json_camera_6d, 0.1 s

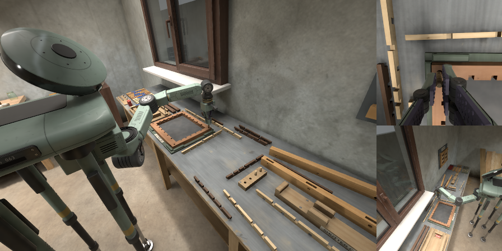R 141 -28 1151, 12 85 52, -83 37 -42, 9. Base. Camera 672, -12 -85 -52
{"arm": {"position": [0.141, -0.028, 1.151], "rotation": [0.549, 0.381, -0.744, -0.828, 0.373, -0.419], "gripper": 0.009}, "base": [0.000, 0.000, 0.000]}

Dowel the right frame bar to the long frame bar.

{"arm": {"position": [0.141, -0.023, 1.154], "rotation": [0.542, 0.384, -0.747, -0.832, 0.371, -0.413], "gripper": 0.000}, "base": [0.000, 0.000, 0.000]}
